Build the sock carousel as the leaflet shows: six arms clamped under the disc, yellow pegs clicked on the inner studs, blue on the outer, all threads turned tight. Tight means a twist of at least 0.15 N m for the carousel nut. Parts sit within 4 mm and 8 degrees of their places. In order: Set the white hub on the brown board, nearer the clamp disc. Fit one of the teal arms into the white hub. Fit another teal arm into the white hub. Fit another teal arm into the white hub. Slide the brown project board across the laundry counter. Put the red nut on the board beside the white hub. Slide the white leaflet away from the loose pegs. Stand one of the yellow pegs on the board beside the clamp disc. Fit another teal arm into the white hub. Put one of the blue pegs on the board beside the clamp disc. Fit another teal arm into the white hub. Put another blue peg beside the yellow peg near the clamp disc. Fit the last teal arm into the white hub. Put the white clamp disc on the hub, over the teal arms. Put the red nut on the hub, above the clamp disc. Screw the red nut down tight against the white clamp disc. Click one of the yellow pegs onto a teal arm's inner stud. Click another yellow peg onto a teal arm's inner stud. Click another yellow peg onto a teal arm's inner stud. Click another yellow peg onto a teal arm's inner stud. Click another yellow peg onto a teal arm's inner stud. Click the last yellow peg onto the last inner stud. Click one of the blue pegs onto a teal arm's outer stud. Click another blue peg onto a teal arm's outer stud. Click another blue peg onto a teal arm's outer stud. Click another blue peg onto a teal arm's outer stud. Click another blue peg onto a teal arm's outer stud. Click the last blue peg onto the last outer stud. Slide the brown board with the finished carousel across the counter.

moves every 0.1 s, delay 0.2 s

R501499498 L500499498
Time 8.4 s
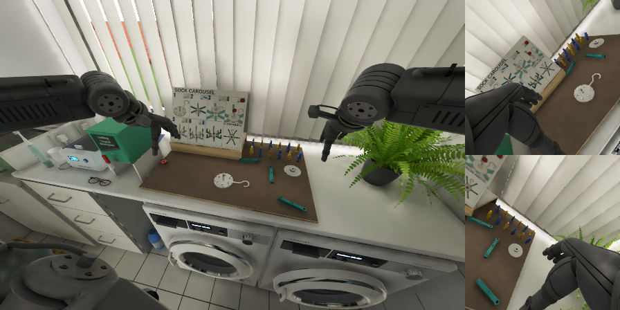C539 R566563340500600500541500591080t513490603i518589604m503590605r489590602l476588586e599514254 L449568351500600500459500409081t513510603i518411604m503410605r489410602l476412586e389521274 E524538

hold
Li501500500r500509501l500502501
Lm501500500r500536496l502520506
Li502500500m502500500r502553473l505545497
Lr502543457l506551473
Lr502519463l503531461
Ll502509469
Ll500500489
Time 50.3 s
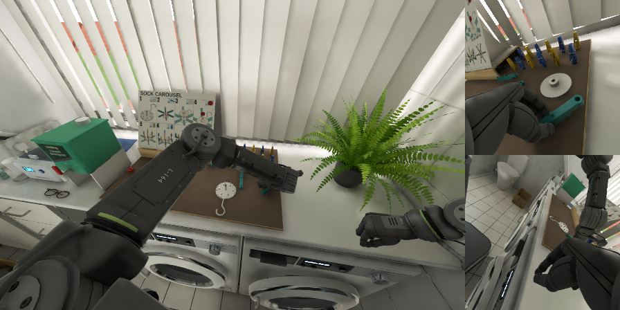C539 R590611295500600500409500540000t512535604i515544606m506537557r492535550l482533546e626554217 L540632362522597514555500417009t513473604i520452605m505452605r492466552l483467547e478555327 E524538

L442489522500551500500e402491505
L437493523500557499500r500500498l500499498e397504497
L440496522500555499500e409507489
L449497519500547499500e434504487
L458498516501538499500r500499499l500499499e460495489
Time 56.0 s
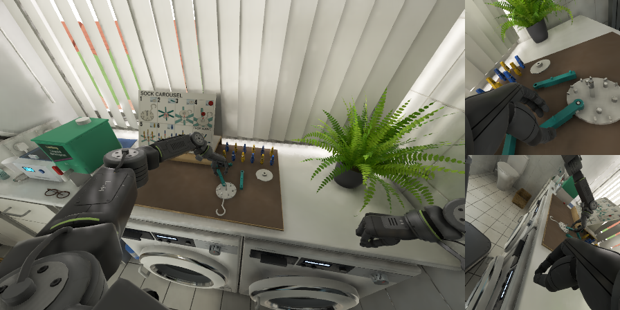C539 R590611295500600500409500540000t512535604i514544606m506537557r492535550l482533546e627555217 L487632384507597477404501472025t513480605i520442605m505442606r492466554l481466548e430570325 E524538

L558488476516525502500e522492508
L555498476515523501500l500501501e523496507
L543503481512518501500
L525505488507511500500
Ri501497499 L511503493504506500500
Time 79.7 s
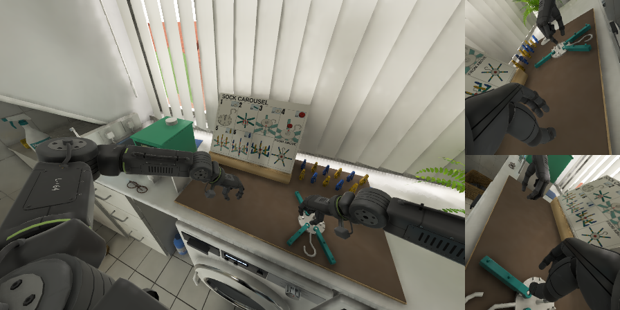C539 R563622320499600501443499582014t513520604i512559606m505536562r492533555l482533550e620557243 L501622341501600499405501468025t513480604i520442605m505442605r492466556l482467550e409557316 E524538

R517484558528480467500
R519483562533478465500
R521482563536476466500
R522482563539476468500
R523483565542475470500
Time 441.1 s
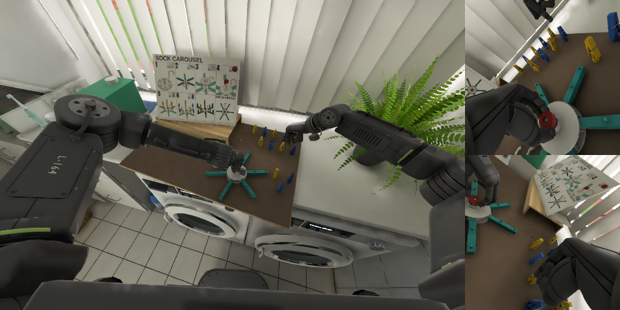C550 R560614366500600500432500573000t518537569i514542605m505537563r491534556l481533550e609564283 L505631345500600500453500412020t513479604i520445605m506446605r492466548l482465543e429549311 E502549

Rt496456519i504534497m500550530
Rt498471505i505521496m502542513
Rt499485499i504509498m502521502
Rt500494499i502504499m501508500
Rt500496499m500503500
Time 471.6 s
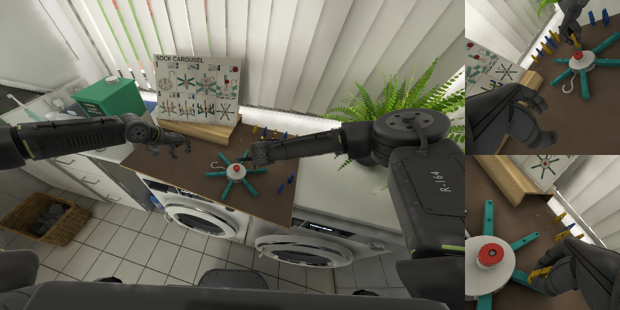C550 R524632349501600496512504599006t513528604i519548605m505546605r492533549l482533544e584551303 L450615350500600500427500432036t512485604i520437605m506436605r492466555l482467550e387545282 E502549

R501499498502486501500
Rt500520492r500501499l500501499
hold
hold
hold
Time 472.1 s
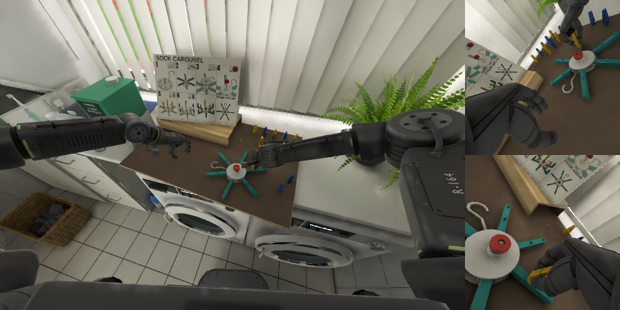C550 R524632349500600500490500599006t514529604i519548605m505546605r492534548l482534543e588550301 L450614350500600500427500432036t512485604i520437605m506436605r492466555l482467550e387545282 E502549

R500500499500492498500t499521491i499490496r499501500
R499500498500485496500t499522490
R499499498500485496500m499489494
Rr500501500
R500499499
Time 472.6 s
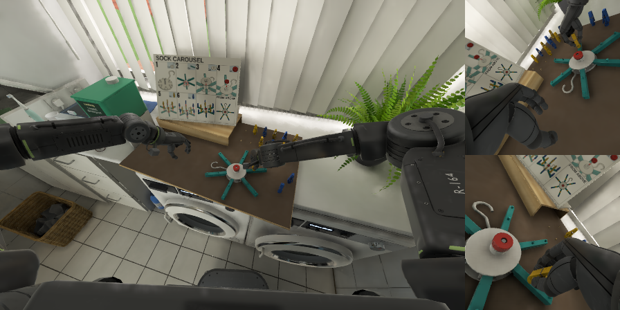C550 R524632349502600500482501598005t513529604i520548605m505546606r491535547l482535543e589549301 L450614350500600500427500432036t512485604i520437605m506436605r492466555l482467550e387545282 E502549

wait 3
Rt500511496i499495498m501494497
Rt501500500i500499500m500499500
Rt500499500i500501500m500501500
Rt500499500i500502500m499502500
Rt500499500i500502500m499502500
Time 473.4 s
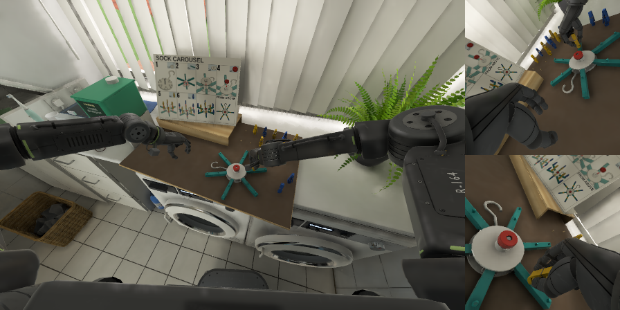C550 R524632349504600500474501597008t512527604i520549605m503547606r491536547l482535543e589548301 L450614350500600500427500432036t512485604i520437605m506436605r492466555l482467550e387545282 E502549

Rt500498500i500503500m499503500
Rt500493500i500507500m500510500r500498502l500499503
Rt500494500i500507500m502509499r500499503
Rt500497500r500498505l501498505
Rm502502499r500500504l500500503
R501494499r500500502l500500502e499495500
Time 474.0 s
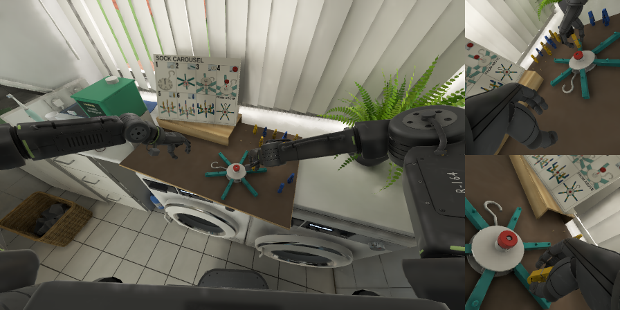C550 R524632349504600500474501597023t512521604i520557605m503557605r492535550l481534545e589548301 L450614350500600500427500432036t512485604i520437605m506436605r492466555l482467550e387545282 E502549

R501485499m501500500r500500502l500500501e500488499
R502474499l500500501e503482497
R503465501500501500500r500500502e505476495
R510463506500504500500l501500501e505475494
R519464514500509501500r500500501
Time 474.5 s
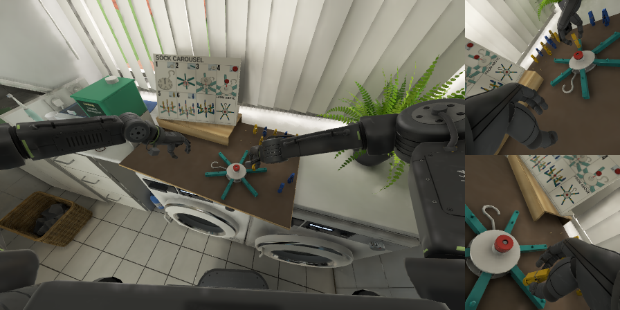C550 R524626349504600500474501597024t512521604i520558605m505558605r492534554l481534549e589545300 L450614350500600500427500432036t512485604i520437605m506436605r492466555l482467550e387545282 E502549

R531469524500514501500
R543476533501519501500l500499501
R552485540501522501500
R557493543501524502500e506503497
R557502544501525502500e501508501
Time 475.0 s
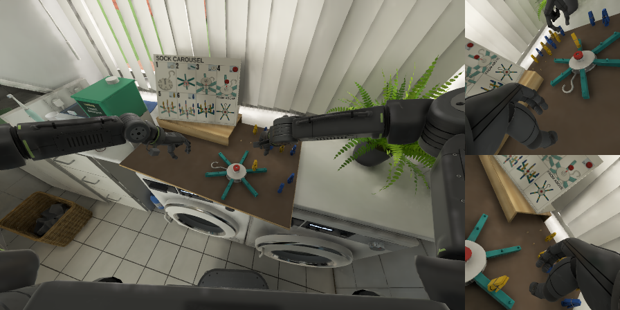C550 R535614357503600500491501600024t512521604i520558605m505558605r492534555l482533550e593537297 L450615350500600500427500432036t512485604i520437605m506436605r492466555l482467550e387545282 E502549

R554511542502524501500e496513505
R547518536502521500500e493517507
R538523528502516500500
R526521518501511500500
hold
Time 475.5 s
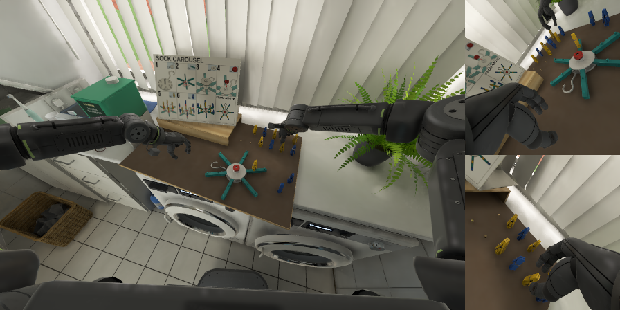C550 R556617375500600500523500597024t512521604i520558605m505558605r492534555l482533550e594540297 L450615350500600500427500432036t512485604i520437605m506436605r492466555l482467550e387545282 E502549

R506506503
hold
hold
hold
R499510499
R499520499501501500500e497520503 Le501500501
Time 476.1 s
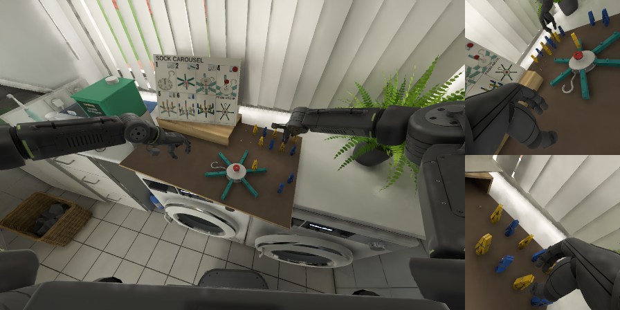C550 R561621378500600500530499595024t512521604i520558605m505558605r492534555l482533550e593545298 L450614350500600500427500432036t512485604i520437605m506436605r492466555l482467550e387545282 E502549

R499526499e497525504
R500527499e495524504
R500525499e493518504
R500524498500500500500t500502500i500498500m500498500 Le502502503
R500518498t500504500i500495500m500496500
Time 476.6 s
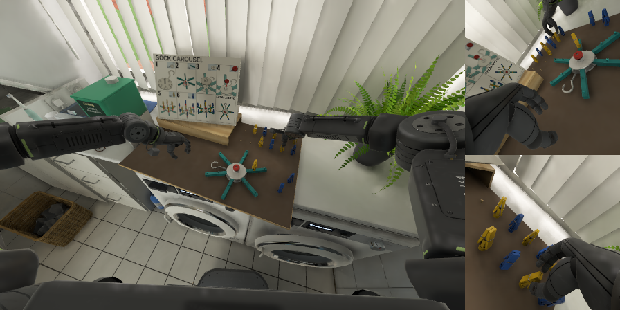C550 R560628378501600501531499595024t512521604i520558605m505558605r492534555l482533550e592550299 L450614350500600500427500432036t512485604i520437605m506436605r492466555l482467550e387544282 E502549

R501512498t500504500m500496500
R500506499t500504500i500495500m500496500
Rt500503500i500495500m500496500
Rt500503500i500495500m500495500
Rt500504500i500495500m500495500
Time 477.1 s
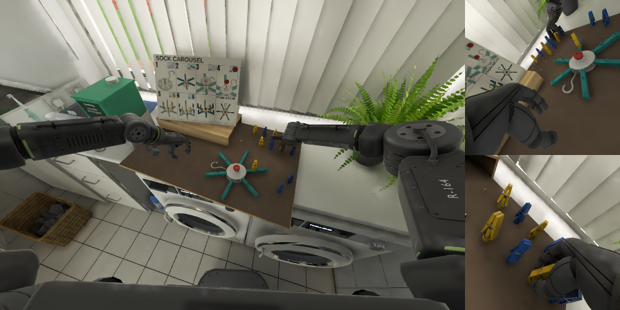C550 R560636378501600501531499595015t513525604i520553605m505554605r492534555l482533550e590555300 L450615350500600500427500432036t512485604i520437605m506436605r492466555l482467550e387545282 E502549

Rt500504500i500495500m500495500
Rt500501500i500499500m500499500
Rt501506498i499497498m500498498l500500499
R501499498t501511496i499495497m500496497r500500497l501500498
Rt502513495i499494497m500494497
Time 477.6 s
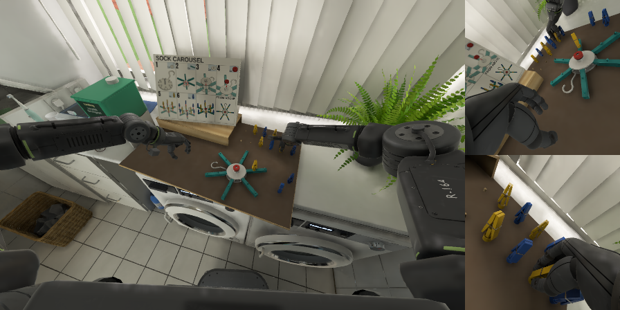C550 R560636378501600501531499595008t512527605i520548606m505549606r492534555l482533550e590556300 L450615350500600500427500432036t512485604i520437605m506436605r492466555l482467550e387545282 E502549

Rt501512496l501501498
R500495499t501512496i498493498r500500498l501500498
R500487499r500500498l500500498
R499478498r500500498l500500498
R498471496500498500500
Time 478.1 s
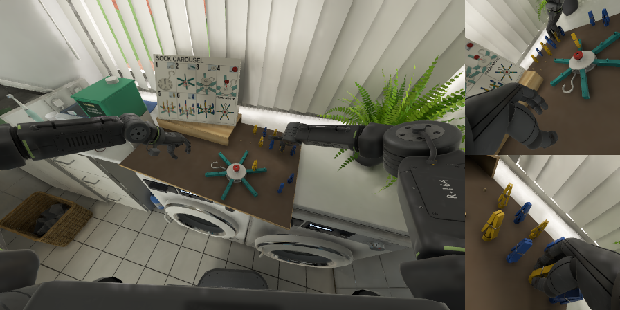C550 R560636378501600501531499595006t513529604i520548605m505549605r492534552l483533547e590555300 L450615350500600500427500432036t512485604i520437605m506436605r492466555l482467550e387545282 E502549

R492467491500494500500r500500498l500500498e507479496
R481466483500487500500
R469466474500479500500
R457467465500471500500r500501498l500501499
R448470458499466500500
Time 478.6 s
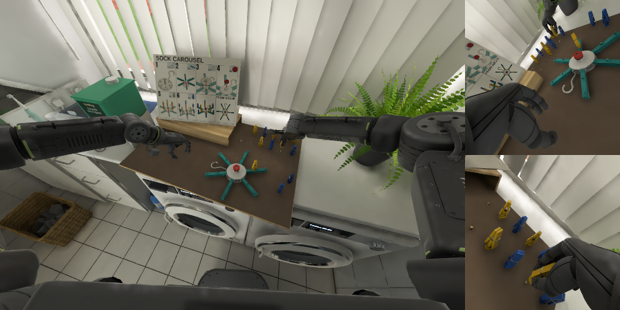C550 R558625376501600501525499597006t513529604i520548605m505548605r492534549l482533544e594549298 L450615350500600500427500432036t512485604i520437605m506436605r492466555l482467550e387545282 E502549

R443476453499462500500e506481493
R440483451499460501500e500483497
R438491449499459501500
R437497448499458501500r499501499l500501499
R437503448499458501500
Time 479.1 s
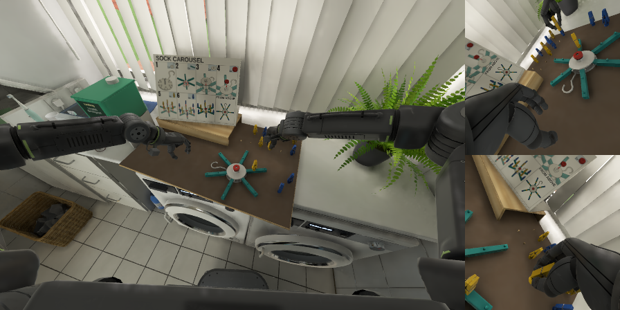C550 R537614361501600502479499598006t513529604i519548605m505548605r492535547l482534543e598540295 L450614350500600500427500432036t512485604i520437605m506436605r492466555l482467550e387545282 E502549

R438510449499458501500e477498514
R439517450499459501500
R443524453499462501500
R450528458499467501500
R462529467499474501500
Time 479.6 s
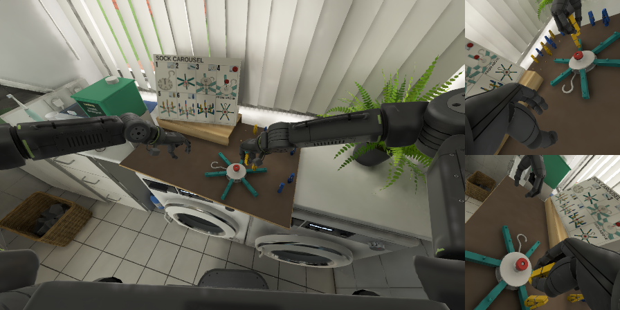C550 R512615341500600501429499570006t513529604i519548605m505548605r491536547l481535542e591538298 L450614350500600500427500432036t512485604i520437605m506436605r492466555l482467550e387545282 E502549

R475528478500483501500
R486523487500490501500
hold
hold
hold
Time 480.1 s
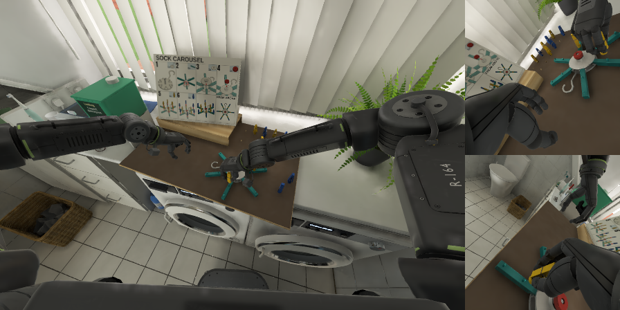C550 R497626329500600500409500542006t513529604i519548605m505548605r491536547l481535542e581544304 L450614350500600500427500432036t512485604i520437605m506436605r492466555l482467550e387545282 E502549

hold
hold
R501500499500501501500t502518493i499490496m499491496r500501501
R502501499499503503500t503521491i498488495m499490495
R502503499498504504500t503522491m499490495
R502505499
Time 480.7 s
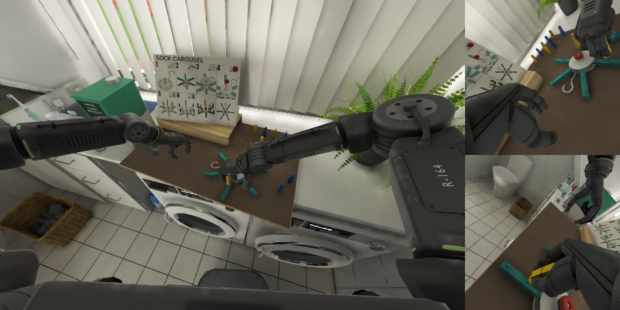C550 R496628328499600500409499541006t513529604i520547605m505548605r491536547l481535542e580545305 L450614350500600500427500432036t512485604i520437605m506436605r492466555l482467550e387545282 E502549

R501506499r500500499
R501507499500501501500
R501507499
R501507499
R501508499
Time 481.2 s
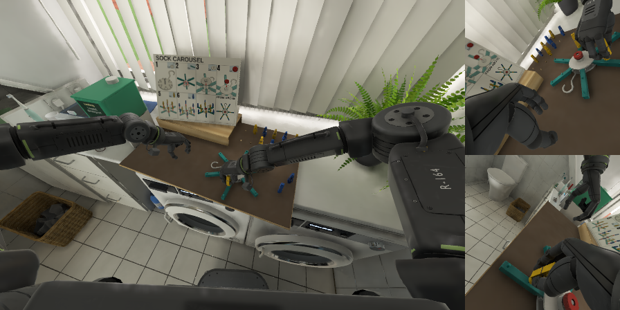C550 R496630328495600498410497544005t513530604i520547605m505548605r491536547l482535542e582549304 L450614350500600500427500432036t512485604i520437605m506436605r492466555l482467550e387545282 E502549

R501509499
R501511499
R501512499
R502511499
hold
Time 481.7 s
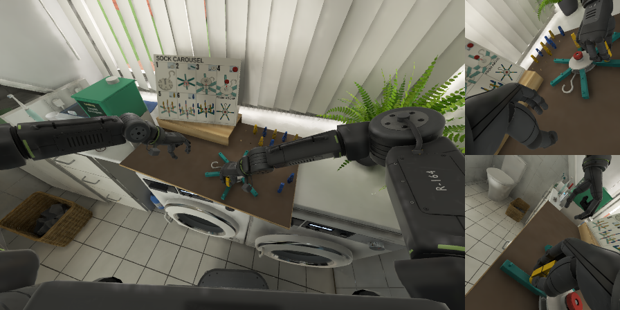C550 R496632329495600499411496545005t513530604i520547605m505548604r491536547l482535542e582551305 L450614351500600500427500432036t512485604i520437605m506436605r492466555l482467550e387545283 E502549

R502507499
hold
Rt502522491m500492497
hold
hold
R501500500500500500500
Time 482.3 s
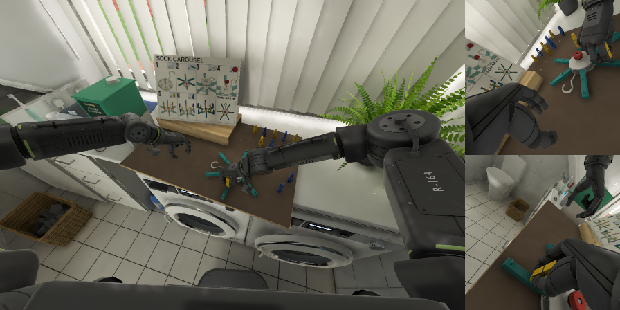C550 R496633329495600499411496545005t513529604i520547605m505548604r491536547l482535542e582553305 L450614351500600500427500432036t512485604i520437605m506436605r492466555l482467550e387545283 E502549

hold
hold
hold
R501500499
hold
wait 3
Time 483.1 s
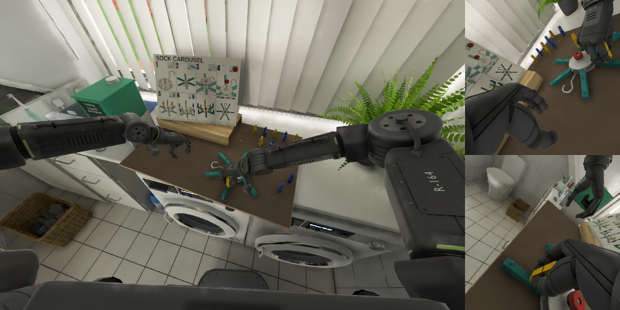C550 R497633329495600498411496545005t513529604i520547605m505548604r491536547l482535542e583552304 L450614350500600500427500432036t512485604i520437605m506436605r492466555l482467550e387545283 E502549

R501500499
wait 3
Rt500514495i499493497m500495498
Rt500502500i500499500m500499500
Rt500499500i500501500m500501500
Rt500499500i500501500m500502500
Rt500499500i500502500m500502500
Rt500498500i500503500m500503500
Rt500493500i500508500m500507500r500499502l500499502
Ri500508500m500507500r500499503l501498504
R500499498t500496500r500498506l500499503
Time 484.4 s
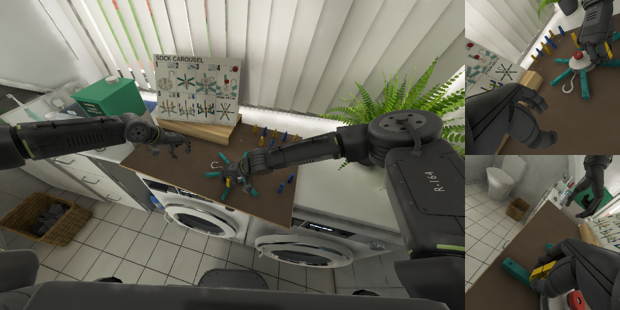C550 R497633328495600498411496545013t513526604i520551605m505551605r491536547l482535542e583552304 L450614350500600500427500432036t512485604i520437605m506436605r492466555l482467550e387545282 E502549

Rr500500504l501499505
Rr500500503
Rm500501500r500500502
R501497499
R501490499r500500501l500500501
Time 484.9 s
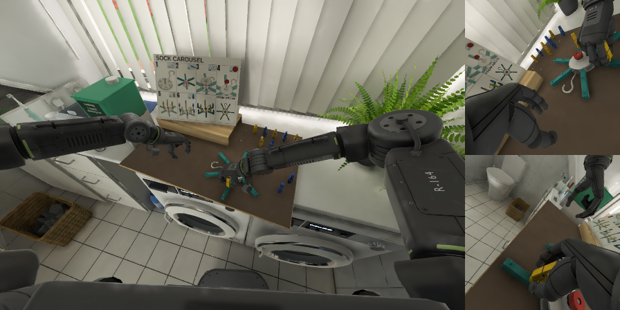C550 R496633328495600498411496545025t513520604i520558605m505558605r491535553l482533549e583552304 L450614350500600500427500432036t512485604i520437605m506436605r492466555l482467550e387545282 E502549

R502480500500501500500r500500501
R504471503500503499500
R509468511500508499500r500499501
R518472525500518499500
R528480540500528499500
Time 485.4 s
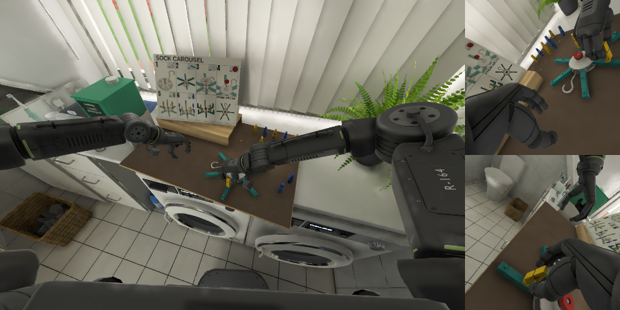C550 R497627329495600499411496546025t513520604i520558605m505558605r491535555l482532550e583548303 L450614350500600500427500432036t512485604i520437605m506436605r492466555l482467550e387545282 E502549

R538489553500537499500e513503494
R543494561500542499500e507506497
R546498566500546498500e501508500
R547498568501547498500e493508504
R548499568500548498500
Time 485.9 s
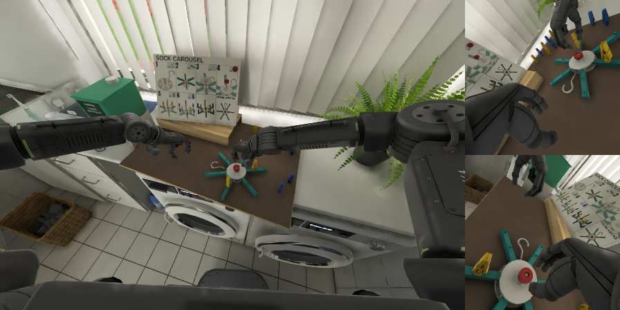C550 R510620348496600499440498580025t513520604i520558605m505558605r491534555l482533550e588546301 L450614350500600500427500432036t512485604i520437605m506436605r492466555l482467550e387545282 E502549

R547499568500547498500
R546500566500546498500
R542503560500542498500
R535506549501535498500e464514513
R525509535501525498500
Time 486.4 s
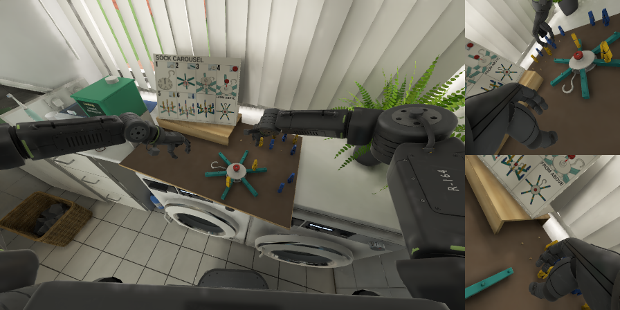C550 R528620376498600499501501600025t513520604i520558605m505558605r491534555l482533550e583549304 L450614350500600500427500432036t512485604i520437605m506436605r492466555l482467550e387545282 E502549

R515507519501515499500
hold
hold
hold
hold
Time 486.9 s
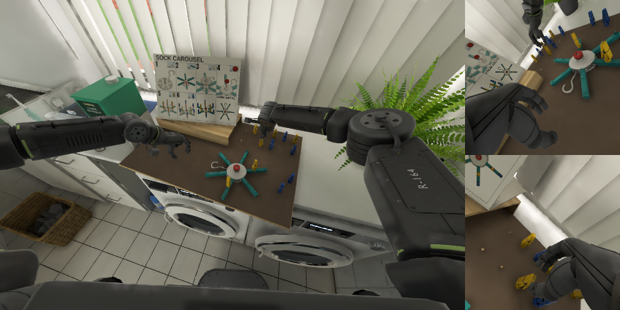C550 R537622388499600499529501596025t513520604i520558605m505558605r491534555l482533550e574553307 L450614350500600500427500432036t512485604i520437605m506436605r492466555l482467550e387545282 E502549

R499508499
R499517498501500499500
R499522498
R500523498
R500522498
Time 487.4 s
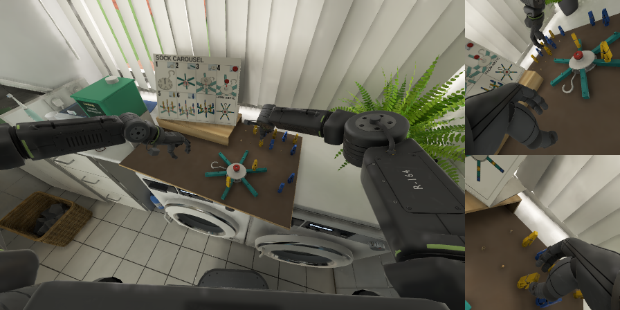C550 R536626388500600500529500596025t513520604i520558605m505558605r491534555l482533550e572555307 L450614350500600500427500432036t512485604i520437605m506436605r492466555l482467550e387545282 E502549

R500521498t500503500i500496500m500498500
R501516499t500505500i500494500m500496500
R501511499t500505500i500494500m500496500
Rt500504500i500494500m500496500
R501502498t500504500i500494500m500496500
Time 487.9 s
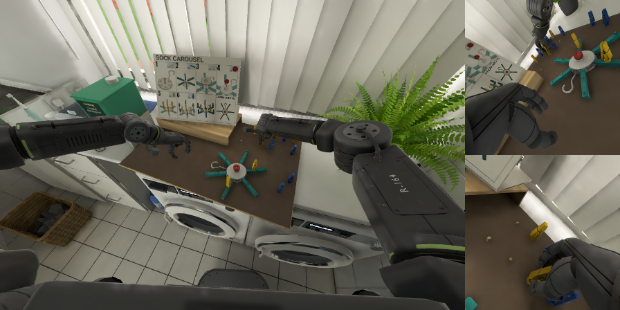C550 R536634388501600500529500596018t513524605i520554606m505556605r491534555l482533550e570561307 L450614350500600500427500432036t512485604i520437605m506436605r492466555l482467550e387545282 E502549

Rt500504500i500494500m500496500
Rt500504500i499494500m500495500
Rt499500500i499498499m500495500
Rt500499500i499499499m500497500
Rt501508498i499495498m500499499
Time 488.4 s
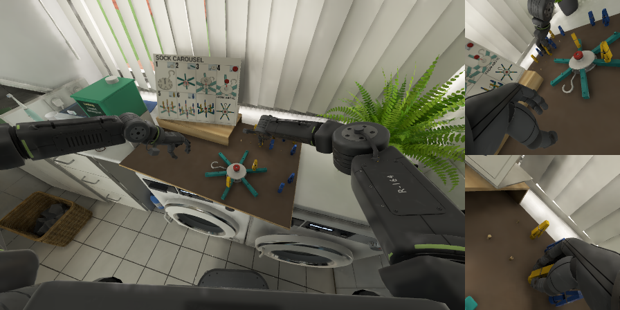C550 R536635388501600500529499596008t513527605i521548607m505550605r491534555l482533550e570562307 L450614350500600500427500432036t512485604i520437605m506436605r492466555l482467550e387545282 E502549

Rt501514496i499492498m500498498r500500498l500501498
Rt502517494i498491497m499496497l501500498
Rt502515495m499494497r500500497l501500498
R501494499l501500498
R501486499i498490497r500500498
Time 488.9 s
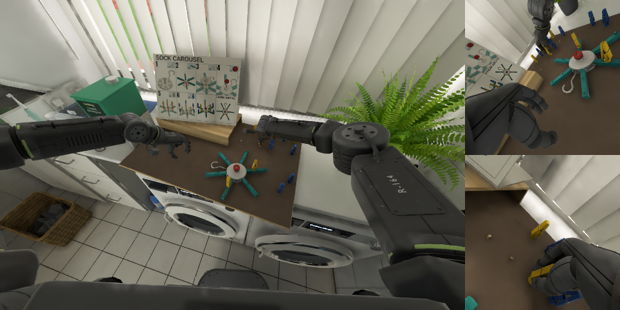C550 R536635388501600500529499596006t512529604i520547606m505549605r492534554l482533548e570562307 L450614350500600500427500432036t512485604i520437605m506436605r492466555l482467550e387545282 E502549

R499477497r500500498l500500498e503485501
R497471494500499500500
R488472487500497500500m500495498r500500498l500500498
R474477476500494501500
R460484464499491500500r500501498l500501498
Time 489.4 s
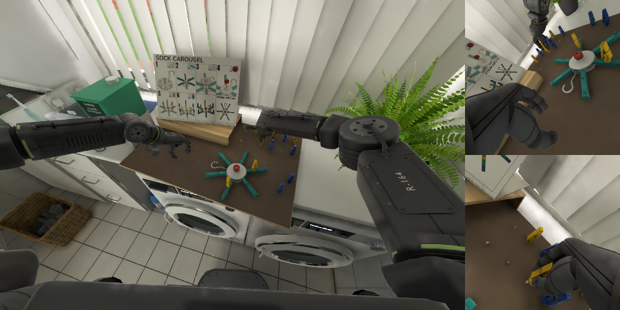C550 R535629387501600501528499596006t512529605i520547607m505549605r492534551l482533545e571558307 L450614350500600500427500432036t512485604i520437605m506436605r492466555l482467550e387545282 E502549

R448490454499488500500e497486502
R440495446499487500500e489490503
R436497443500486500500r500501499l500501499e483492504
R435498442499485500500e480495504
R434497442499485501500e473496505
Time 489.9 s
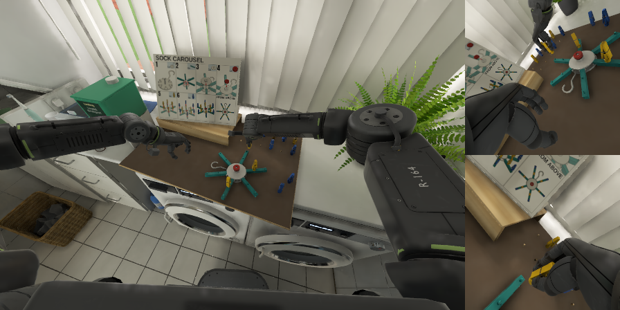C550 R517623371501600501515499599006t512529605i520547607m505549605r492535548l482534543e572551307 L450614350500600500427500432036t512485604i520437605m506436605r492466555l482467550e387545282 E502549

R438499444499486501500
R444503449499487501500r500501499
R456509459499489500500
R470514472
R484515484500496500500
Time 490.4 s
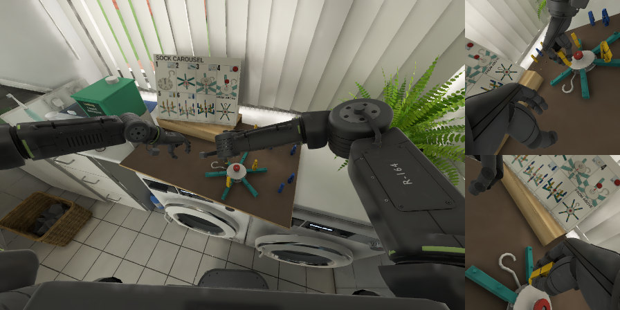C550 R492623350500600500495500600006t512529604i520547607m505549605r492536547l482535543e562550309 L450614350500600500427500432036t512485604i520437605m506436605r492466555l482467550e387545282 E502549

hold
R498505496500499501500
R500501498
hold
hold
